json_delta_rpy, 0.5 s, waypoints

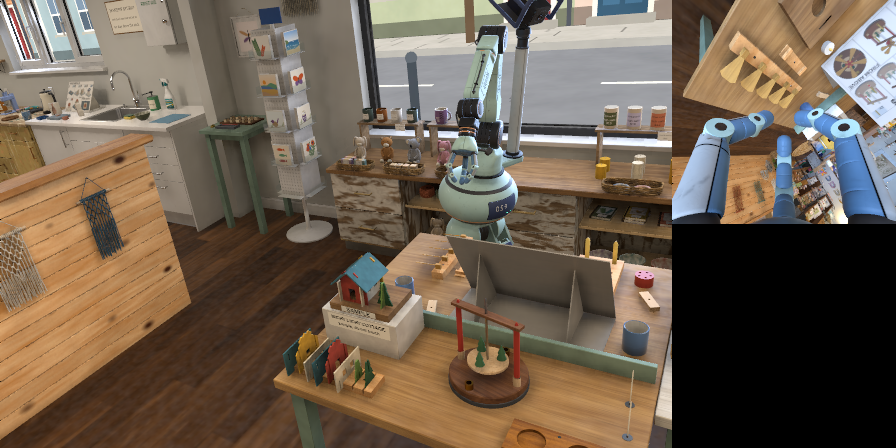R 251 -358 258, 29 -45 -84, 59 -61 53, 28, tips 0 -22 146, 19 11 147, -19 11 147. Base. Camera 1685 -1500 987, -83 37 -42, 46 87 -14

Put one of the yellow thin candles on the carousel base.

{"arm": {"position": {"x": 178.5, "y": 87.6, "z": -25.6}, "rotation": {"roll": 3.9, "pitch": -0.7, "yaw": 21.2}, "thumb": {"thumb_x": 0.0, "thumb_y": 0.0, "thumb_z": 0.5}, "index": {"index_x": 0.3, "index_y": 0.1, "index_z": 0.1}, "middle": {"middle_x": -0.2, "middle_y": 0.2, "middle_z": 0.1}}, "base": {"forward": -0.2, "left": -0.1, "turn_left": 0.0}}
